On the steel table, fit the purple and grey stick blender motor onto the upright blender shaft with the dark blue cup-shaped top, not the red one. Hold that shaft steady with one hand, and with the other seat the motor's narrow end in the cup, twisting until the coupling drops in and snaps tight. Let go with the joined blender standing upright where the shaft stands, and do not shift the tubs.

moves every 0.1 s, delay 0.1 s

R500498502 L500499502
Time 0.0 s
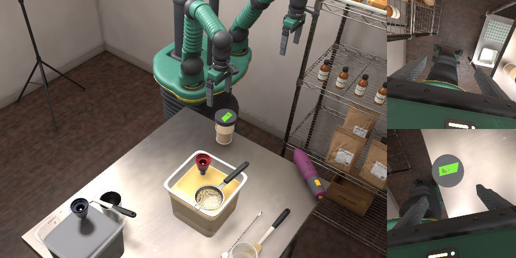C543 R527760572500600500437500422110e502697646 L606737631500600500437500422110e579709692

hold
hold
Le506501502
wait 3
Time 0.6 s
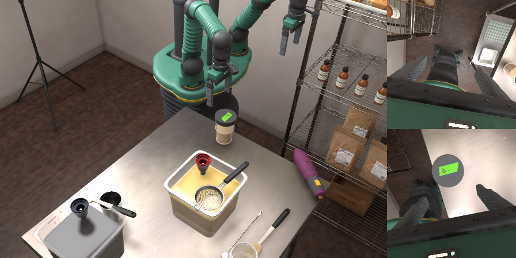C543 R527760572500600500437500422110e502697646 L606737631500600500437500422110e580709693

hold
B503500502
B513500510
B528499521
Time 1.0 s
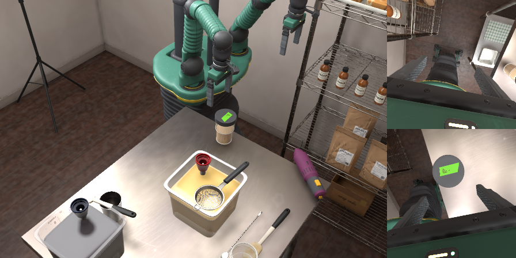C543 R528760572500600500438500422110e502697646 L607737631500600500438500422110e580709693

B541499529
B548499534
B547499534
R500498502 B539499528
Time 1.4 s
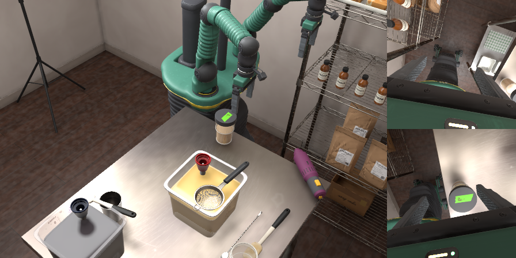C543 R555760561500600500445500417110e519697635 L628737627500600500445500417110e593709688

B525500518
hold
hold
hold
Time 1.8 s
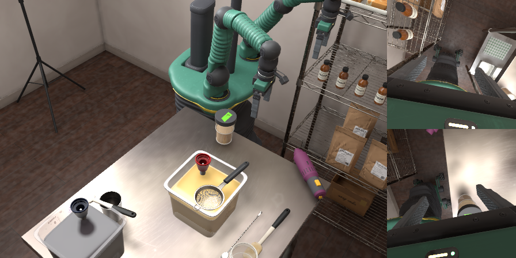C543 R568760558499600500449500414110e532697628 L638737627500600500449500414110e603709685

hold
hold
hold
hold
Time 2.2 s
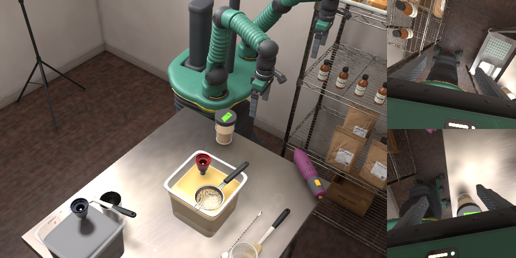C543 R567760557500600500449500414110e532697628 L637737627500600500449500414110e603709685

hold
R508500493500505499500
R518503483501510497500
R526506475502514496500
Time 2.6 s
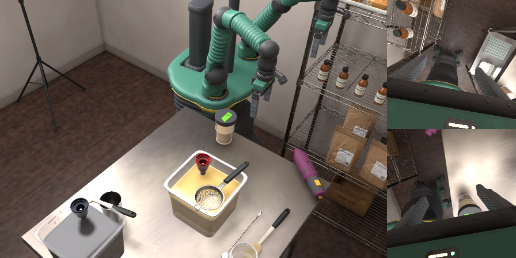C543 R569760556501600501445501417110e533697626 L637737628500600500449500414110e603709685

R530507471502516495500
R531507469501516495500
R531507469501517495500
R532507469501517495500
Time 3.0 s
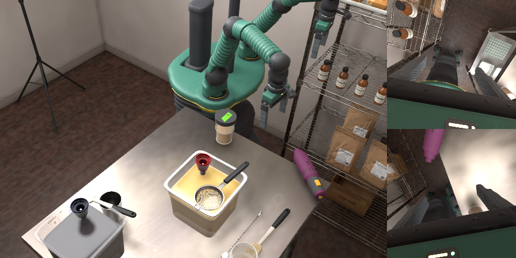C543 R582764543507600503428507431110e542701613 L637737627500600500449500414110e603709685

R532506469501517494500
R532506469501517494500
R532506468501518494500
R532507468501518494500
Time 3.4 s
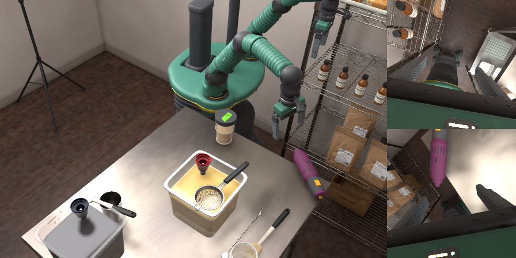C543 R595767529515599503414515452110e551709599 L637737627500600500449500414110e603709685

R532509468501517494500
R531517471501516495500
R529526474500514495500
R522532482500510496500
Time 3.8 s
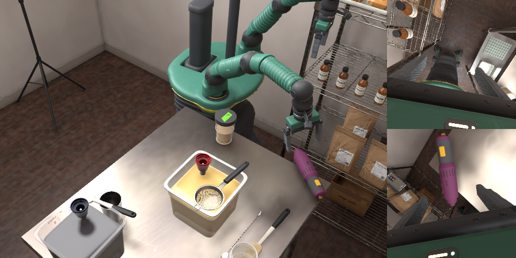C543 R608774516522598501406521475110e559723585 L637737627500600500449500414110e602709685

R514532491
R508529498499502499500
R504523501
R502512501
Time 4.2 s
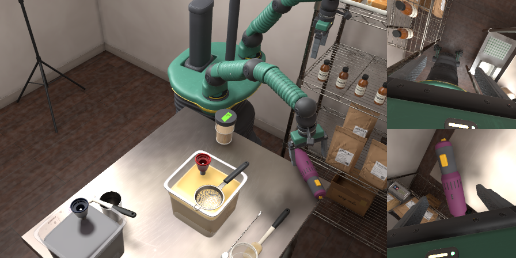C543 R614788512524597500405524481110e562729582 L637737627500600500449500414110e602709685

hold
hold
R499498502
hold
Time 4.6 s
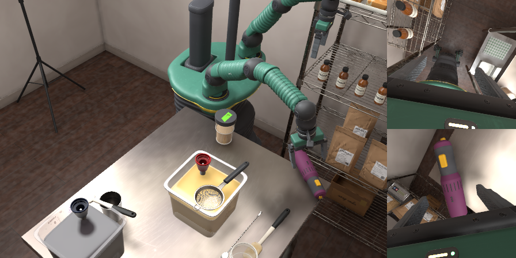C543 R614790512524597500405524481110e562729582 L637737627500600500449500414110e602709685

hold
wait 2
R499497502
R499496503
hold
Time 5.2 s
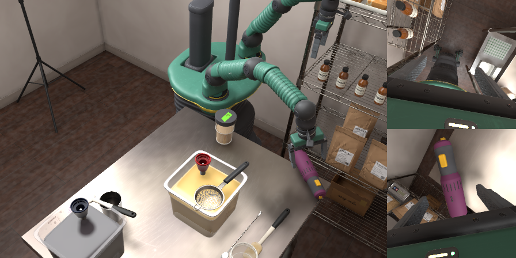C543 R614790512524597500405524481110e562728582 L637737627500600500449500414110e602709685

hold
hold
R503509501
R507520500500500499491
R508527500
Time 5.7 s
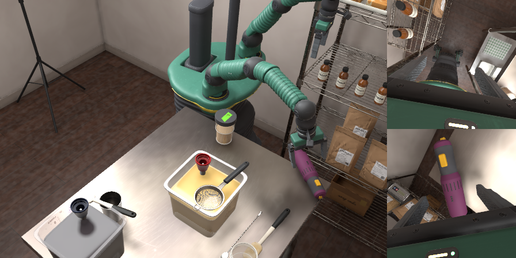C543 R614791512525597499405524481110e562728582 L637737627500600500449500414110e602709685

R507529500500500500483
R505526501
R503522502499500500496
R502516502
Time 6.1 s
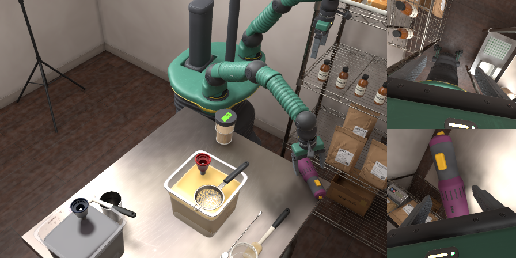C543 R618803511525597500405524481092e565732581 L637737627500600500449500414110e602709685

R502512502
R501506502
hold
hold
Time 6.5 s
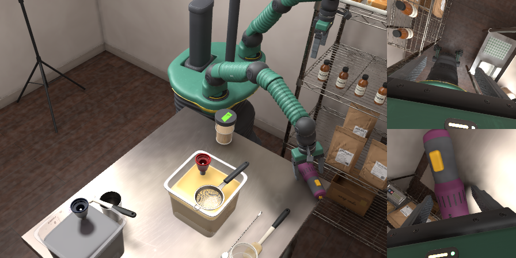C543 R619809511525597499405524481088e565733581 L637737627500600500449500414110e602709685

R499498501500500500460
R499498501500500500460
R499498501500500500460
R500498502500500500460
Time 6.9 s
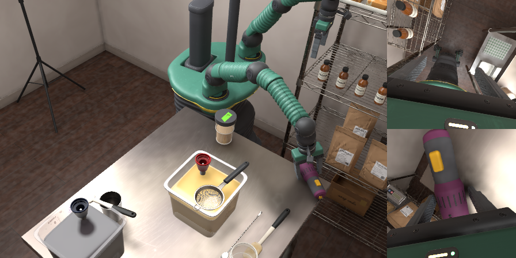C543 R618809511525597499405524481067e565733581 L637737627500600500449500414110e602709685

R499498502500500500490
R499498502500500500490
R499498502500500500490
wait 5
R499485502
R500471502
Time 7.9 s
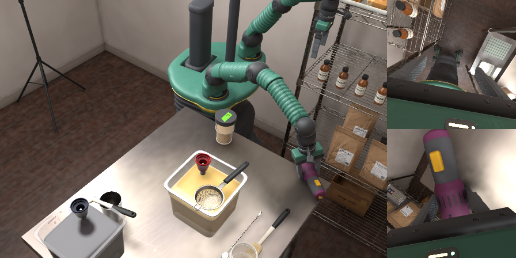C543 R618809511525597500405524481060e565733581 L637737627500600500449500414110e602709685

R502454505498498497500
R504446510496496495500
R508447517493494492500
R512456524491492490500
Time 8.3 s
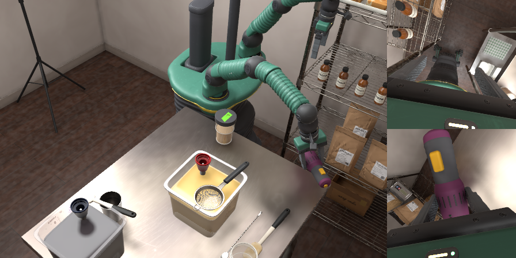C543 R620792513529596497407528477060e563727584 L637737627500600500449500414110e602709685

R513465527490490488500
R514470528490490487500
R513472527490490488500
R513472528490490488500
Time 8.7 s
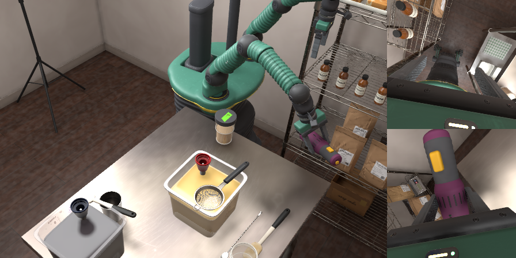C543 R626779524547588488417539459060e555712598 L637737627500600500449500414110e603709685

R514471528489490488500
R514471528489490487500
R513471528490490488500
R513472527490490488500
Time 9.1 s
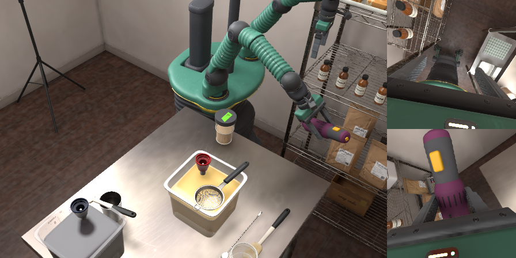C543 R632768534564575483432544441060e546703609 L637737627500600500449500414110e603709685

R513472527490490487500
R513472528490490487500
R513471529490490488500
R513471529489490488500
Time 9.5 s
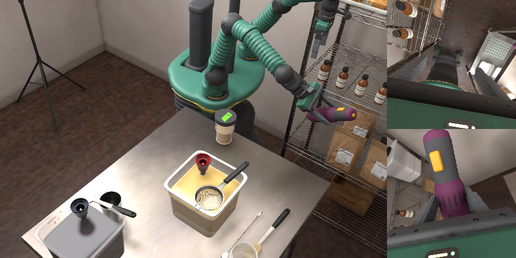C543 R639758545579559483450545426060e539700618 L637737627500600500449500414110e603709685

R513471529489489488500
R513472529489489487500
R512472529490490487500
R512471530490490487500
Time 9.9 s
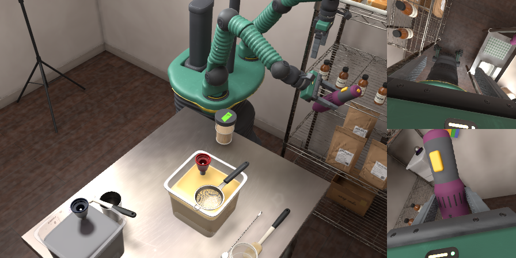C543 R645747557590541488470539413060e536698624 L637737627500600500449500414110e603709685

R512471530489490488500
R512471530489489487500
R512472530489489487500
R512472530489490487500
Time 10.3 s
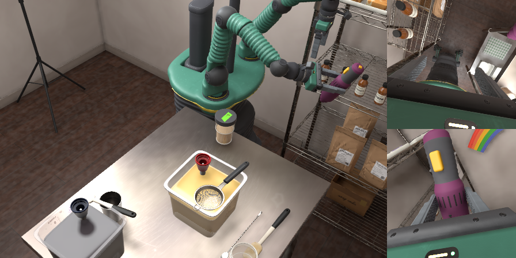C543 R650736568597523497490528404060e534697628 L637737627500600500449500414110e603709685

R512471531489490487500
R511472531490490488500
R510474529490490488500
R509476527491491489500
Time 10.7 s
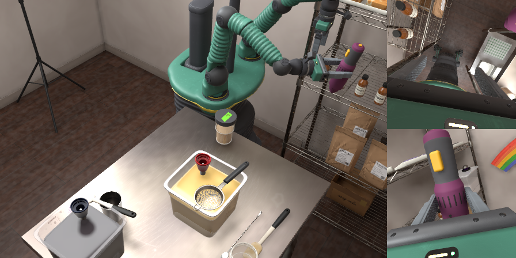C543 R655725581599506509508513401060e534697628 L637737627500600500449500414110e603709685

R507479522493493491500
R505483518494495493500
R502489512496497495500
hold
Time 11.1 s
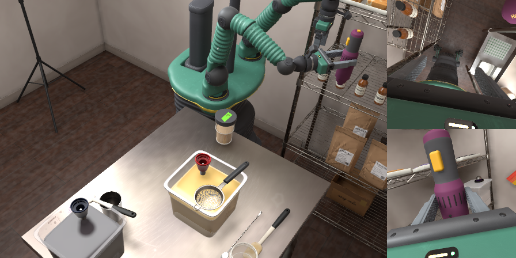C543 R659718588598495518518500402060e536698627 L637737627500600500449500414110e603709685

hold
hold
B498500500
B490500499
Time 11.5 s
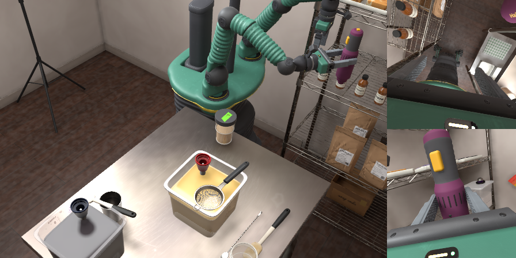C543 R659718589598494519519500402060e536698627 L637737627500600500449500414110e603709685

B479500498
B469500496
R493493505 B459500495
B451500495
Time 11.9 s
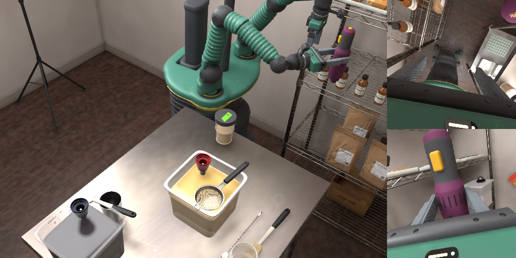C543 R649718593598494518518500402060e529698631 L628737631500600500448500415110e595709689

B444500494
B438500493
B435501492
B433501492
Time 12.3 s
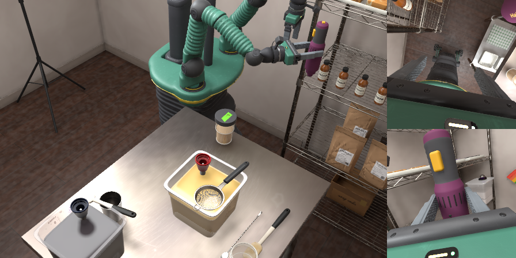C543 R626718604599494516516500401060e507698644 L605737643500600500446500416110e575709700

B433500492
B436500493
B440500493
B446500494
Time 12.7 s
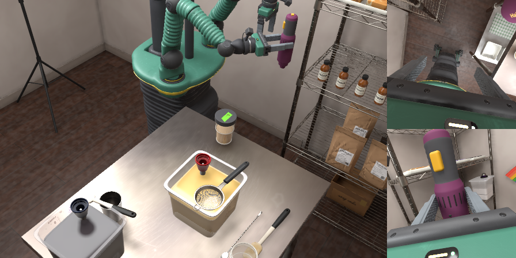C543 R599717617599494514514500401060e482698659 L579737657500600500444500417110e551709714

B453500495
B461501495
B471500496
B482500498
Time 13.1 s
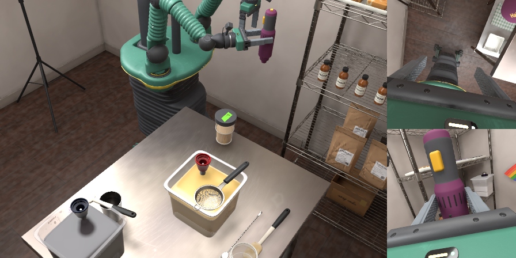C543 R581717627599494512512500401060e463698671 L562737666500600500443500418110e534709725

hold
B499498500
B501493499
B501488498
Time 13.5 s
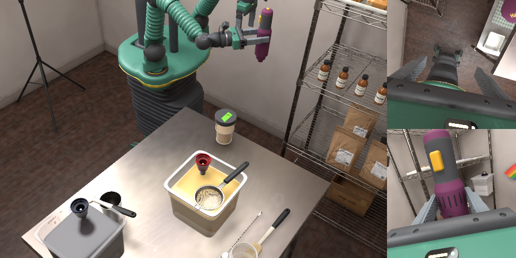C543 R579718627599495512512500401060e459698674 L560737667500600500443500418110e530709727

B500483498
B500478498
B500473497
B500469497
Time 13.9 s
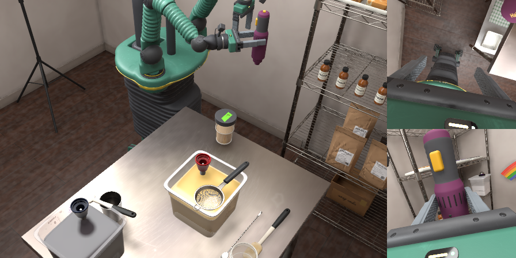C543 R573717621599494511511500401060e455698668 L555737661500600500442500418110e525709721

B500465496
B500461495
B500457495
B499453495
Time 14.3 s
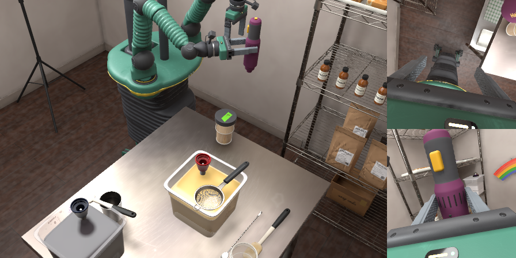C543 R563718606599495510510500400060e445698656 L545737646500600500441500419110e516709708

B499449494
B500445494
B500441493
B499439493
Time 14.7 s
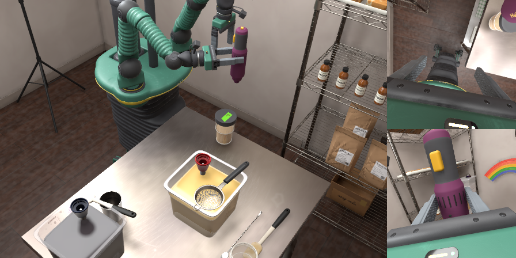C543 R547718586600495508508500400060e431698638 L530737626500600500440500420110e503709689

B499437493
B499434492
B499431492
B499430492
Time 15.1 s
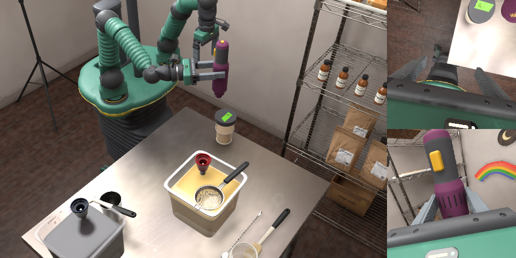C543 R527718561600495506506500400060e413698617 L511737602500600500438500422110e486709666

B499429492
B499427492
B500426491
B500426491
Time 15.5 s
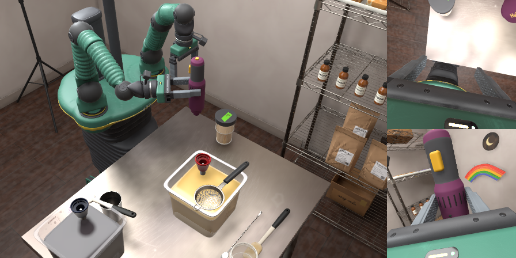C543 R504718534600495503503500400060e391698593 L489737575500600500436500423110e466709640

B499426492
B499425492
B499426491
B499427491
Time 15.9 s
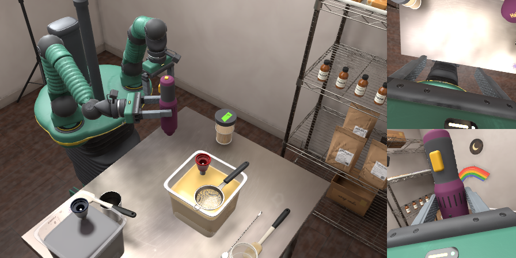C543 R479718506600494501501500400060e369698568 L465737548500600500434500425110e444709614

B499428492
B499429492
B499431492
B499433492
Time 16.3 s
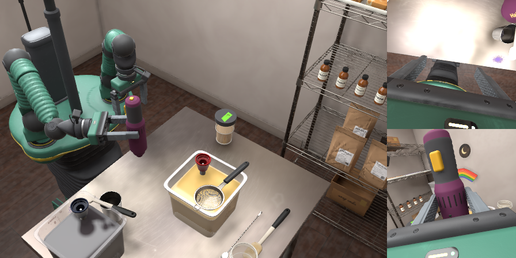C543 R455718480600494498498500400060e346698545 L442737522500600500432500427110e423709589

B500435493
B500438493
B499441493
B499444493
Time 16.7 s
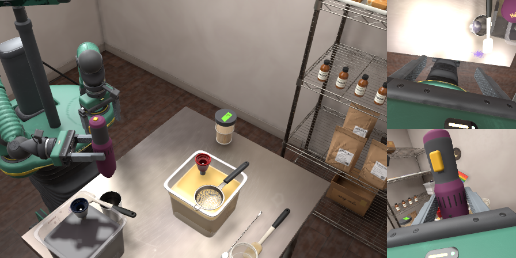C543 R433718457600494496496500400060e325698525 L421737500500600500430500428110e403709566

B500448494
B500451495
B499455495
B499459495
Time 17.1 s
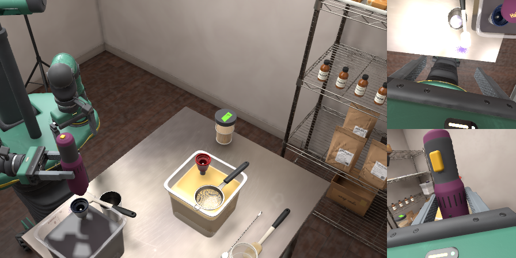C543 R415718440600494494494500400060e307698509 L403737482500600500429500429110e386709549

B500463496
B500467496
B500472496
B500477497
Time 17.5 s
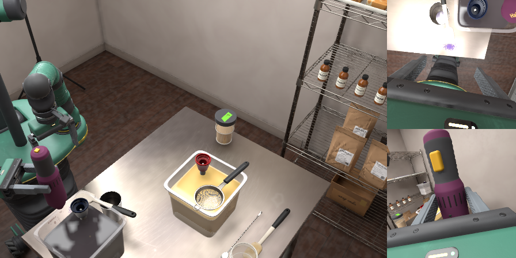C543 R402718428600494493493500400060e295698497 L391737470500600500428500430110e374709537

B500482498
B500486499
B500491499
hold
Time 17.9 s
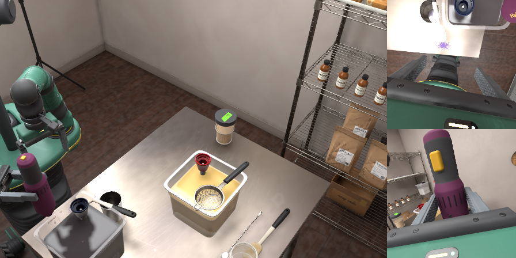C543 R396718422600494492492500400060e288698492 L385737465500600500428500431110e368709530

hold
hold
L506503503500494500500
L510508500500489500500
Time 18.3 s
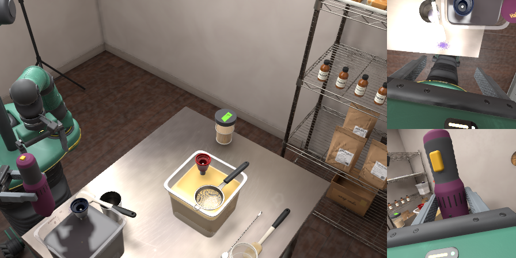C543 R396718422600494492492500400060e287698491 L386737465500600500428500430110e367709530

L515511498500485501500
L517511498500482503500
L517510500499481505500
L516509500499482507500
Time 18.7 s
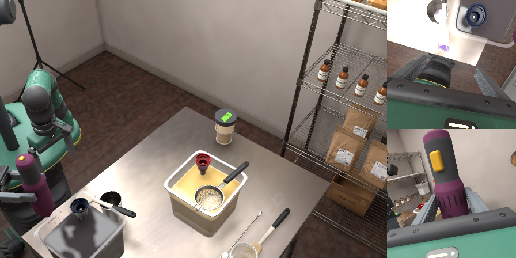C543 R395718422600494492492500400060e287698491 L392742464497600500447499415110e370710529

L514507500499484510500
L512504500499485512500
L509502500498487513500
L506502500498490512500e526511500
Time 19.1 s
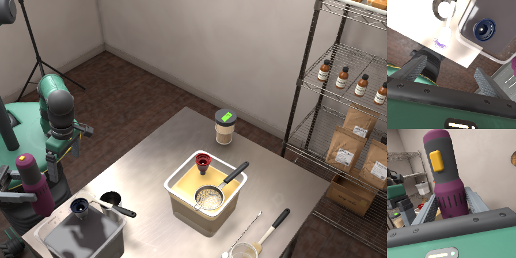C543 R396718422600494492492500400060e287698491 L398745463482598497469491405110e377714527

L505501501498490513500e532513504
L506499501497489514500e532514506
L507499500497488515500e528514505
L507499499498488516500e525515502
